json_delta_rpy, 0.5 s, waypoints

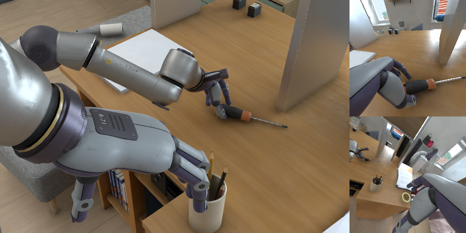R 370 -343 1238, 0 0 -100, 99 -12 0, 106, tips 16 -12 136, 28 115 137, 6 116 138, -18 116 134. L 775 80 872, 31 -31 -90, -59 -80 7, 23, tips 17 -20 137, 25 -82 138, 5 -36 99, -11 -30 88. Camera 296 -598 1606, 32 66 -68, 90 -44 0

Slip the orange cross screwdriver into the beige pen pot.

{"left": {"position": {"x": 0.1, "y": 0.3, "z": -2.4}, "grip": 0.09, "thumb": {"thumb_x": 0.1, "thumb_y": -9.9, "thumb_z": 0.1}, "index": {"index_x": -0.4, "index_y": 9.7, "index_z": 0.0}, "middle": {"middle_x": 0.0, "middle_y": 0.7, "middle_z": -0.2}, "ring": {"ring_x": 0.0, "ring_y": -0.1, "ring_z": 0.2}}}
